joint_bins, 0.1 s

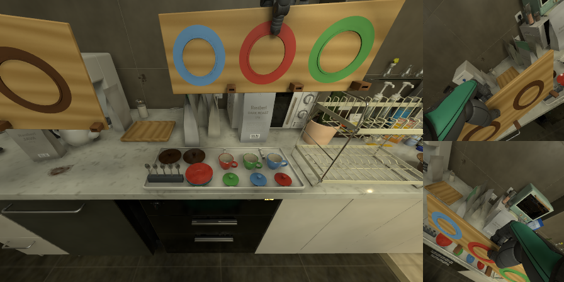R joints 134 34 -72 93 92 -109 58, 426 -97 490, 0 0 -100, 100 1 0, 2, tips 14 38 124, 22 56 125, 4 56 125, -12 54 121, -27 55 108. L joints 148 78 -85 99 94 -104 21, 387 401 473, 8 1 -100, -100 0 -8, 2, tips 15 -37 125, 20 -55 125, 4 -53 125, -12 -51 120, -27 -55 108. Torso joints 262. Base. Head 0 30. Camera 138 1 471, 81 0 -59, 0 -100 0

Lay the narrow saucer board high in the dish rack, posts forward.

128 129 128 129 128 128 127 0 128 128 128 128 128 128 128 128 128 128 128 128 128 128 128 128 127 128 128 128 128 129 0 128 128 128 128 128 128 128 128 128 128 128 128 128 128 128 128 129 123 128 128 128
